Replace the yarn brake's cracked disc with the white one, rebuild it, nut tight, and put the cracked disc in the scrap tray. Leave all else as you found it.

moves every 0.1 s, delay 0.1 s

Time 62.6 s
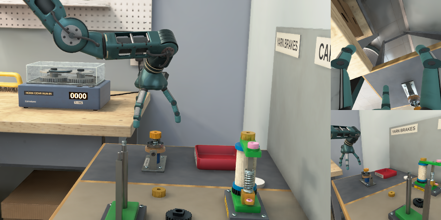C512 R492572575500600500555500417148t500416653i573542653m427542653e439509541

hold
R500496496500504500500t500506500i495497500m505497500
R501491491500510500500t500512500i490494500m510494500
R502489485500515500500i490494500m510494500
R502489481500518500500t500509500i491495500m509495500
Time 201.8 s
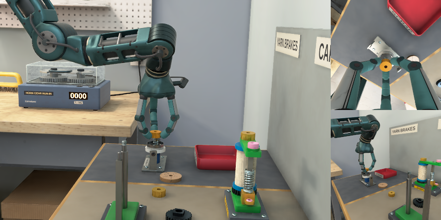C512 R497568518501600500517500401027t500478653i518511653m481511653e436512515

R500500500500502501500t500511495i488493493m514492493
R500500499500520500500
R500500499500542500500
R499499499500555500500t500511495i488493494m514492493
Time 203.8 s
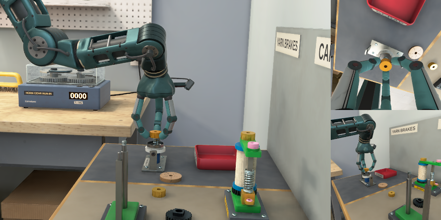C512 R497568518501600500503500400028t500478654i519511653m481511653e433514515

R500500500500488501500i499499500m502499499
R499500500499518500500t500507497i493496497m509495496
R499500500499541500500t500513495i488493493m515492492
R499500500500554500500t500516493i483490490m519489489
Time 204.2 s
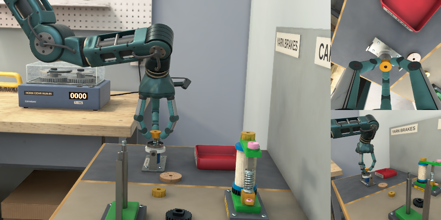C512 R497568518500600499489499401025t500479653i518510653m482510653e431515516

R500500500500557500500
R500500500500558500500i484491491m518490490
R499500500500558499500t500512495i487493494m514492493
R499500500499557499500t500504499i495497498m506497498
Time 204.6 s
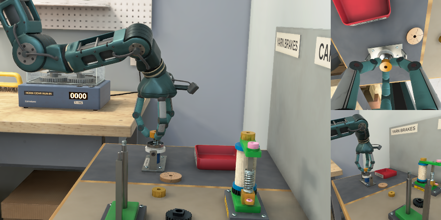C512 R497568518499600500420500439024t500479653i517510652m483510653e420521520

R500499500499554499500t500499500i501500500m499500500
R500499500500537499500t500499500i501501500
R500500500500514499500t500498500i502501500m499501500
R500500500500484500500t500498499m498501499
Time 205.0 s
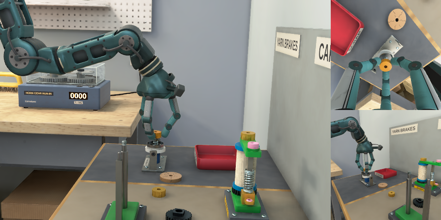C512 R497568518500600500401500487028t500477653i519511653m481511653e415523523

R500500500500459501500t500496499i503502499m497502499
R500500499500446500500
R501500499500442500500t500498500i502501500
R501500500500442500500
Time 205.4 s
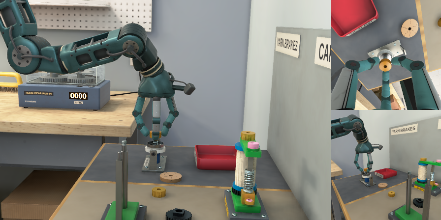C512 R497568518500600499430499429035t500473652i522513652m478513652e421521519

R501499500500442500500t500502500i499500500m501499500
R501500500501443500500t500505500i496498500m504498500
R501500500501445500500t500505500
R500499500501463500500t500505500i496498500m504498500
